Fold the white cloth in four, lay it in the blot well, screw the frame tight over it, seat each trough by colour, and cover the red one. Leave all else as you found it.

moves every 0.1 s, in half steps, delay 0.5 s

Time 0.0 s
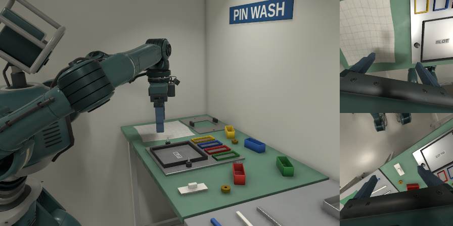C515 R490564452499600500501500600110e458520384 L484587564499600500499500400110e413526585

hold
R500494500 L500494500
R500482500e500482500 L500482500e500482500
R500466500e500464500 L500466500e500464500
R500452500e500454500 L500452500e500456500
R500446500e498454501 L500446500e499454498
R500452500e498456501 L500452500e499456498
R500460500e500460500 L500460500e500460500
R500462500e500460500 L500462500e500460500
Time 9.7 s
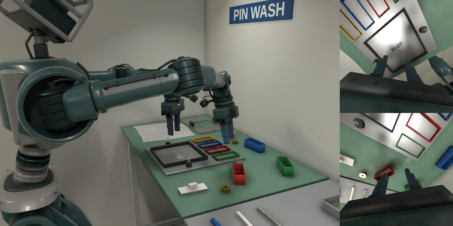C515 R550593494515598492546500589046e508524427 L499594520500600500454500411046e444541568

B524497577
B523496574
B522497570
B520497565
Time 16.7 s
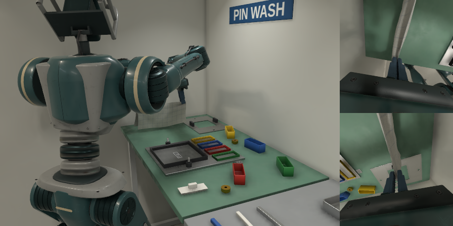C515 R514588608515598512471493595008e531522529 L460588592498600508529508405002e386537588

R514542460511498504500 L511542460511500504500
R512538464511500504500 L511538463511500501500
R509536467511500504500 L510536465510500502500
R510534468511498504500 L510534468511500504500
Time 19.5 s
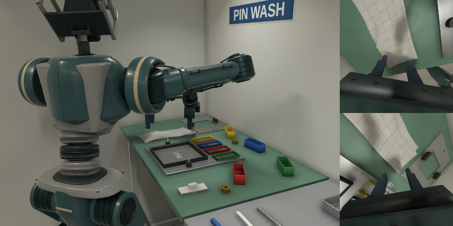C515 R519603573501592539520462590050e558528492 L473603575497599513465511407050e401543585

R442506501493556529500e485508536 L541504531484554487500
R456504500495540522500e488506526 L531504521490540488500
R477502498497522513500e495504509 L517502512496522493500
hold
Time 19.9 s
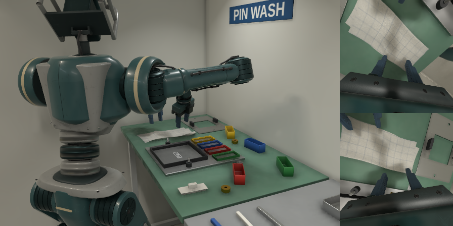C515 R507603572494593536576481562050e557532497 L482603587503600492421497439050e406545583

R500498500
L500496500500500500500
hold
L500502500
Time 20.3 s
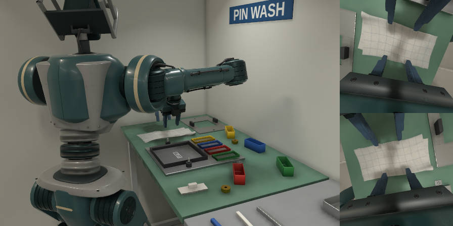C515 R495604572489593535595499530050e555533502 L490604593507598479405500470050e415547579

hold
hold
R497522503 L499520496
R494544502 L498542491
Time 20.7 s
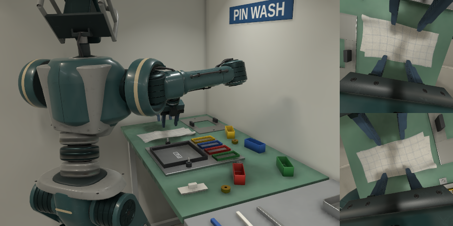C515 R495604572489593535596500529050e555533502 L490604593507598479404501472050e415547579

R494552502 L496554493
R494548502 L498550494
R497538500 L499538496
R500528500 L499528498
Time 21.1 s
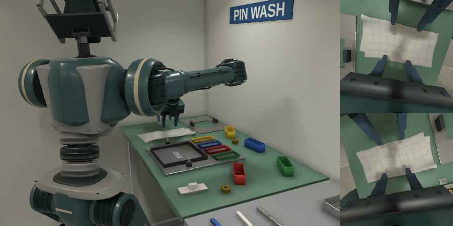C515 R495604572489593535596500529050e554534503 L490604593507598479404501472050e415548579

R500520500 L500522500
R500516500 L500516500
R500510500 L500510500
L500508500
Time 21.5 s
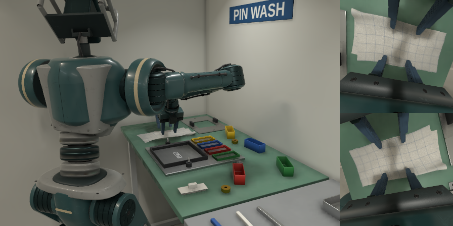C515 R494615572489593535596500529050e553540505 L489615591507597479404500472050e415553578

hold
hold
R502508499498502501490 L500508500500500500490
R502508499498502501490 L500508500500500500490
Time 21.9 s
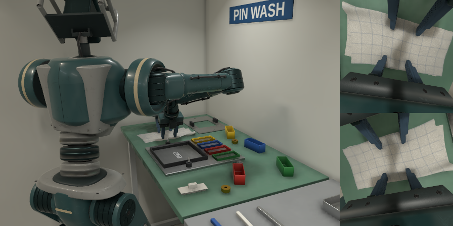C515 R494618572489593536596500529050e553541506 L489618591507598479404501472050e415555577

R500510500499500498490 L500508500499500498490
R499510498499500498490 L500508500499500498490
R500508497498500501490 L500508500500500500490
R502508499498500501490 L500508500500500500490
R503510500497500500490 L502508499500500500490
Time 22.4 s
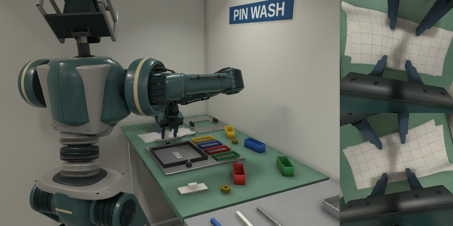C515 R494618572489593536596500529042e553541505 L489618591506598479404500472044e416555577

R502510499497500500490 L500508500500500500490
R502510499497500500491 L500508500500500500490
R502510499500500500494 L500508500500500500494
R502510499499500498495 L501508502499500498495
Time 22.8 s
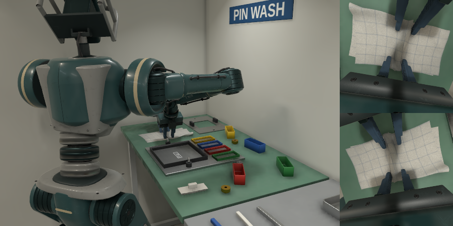C515 R494618572489593536596500529022e553541505 L489618591507598479404500471024e415555577

R503508497497500500500e497494505
hold
L498508501
hold
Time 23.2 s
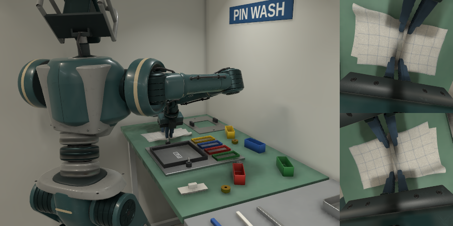C515 R494618572489593536596500529004e553542506 L489618591507598479404501471009e415555577

hold
hold
hold
hold
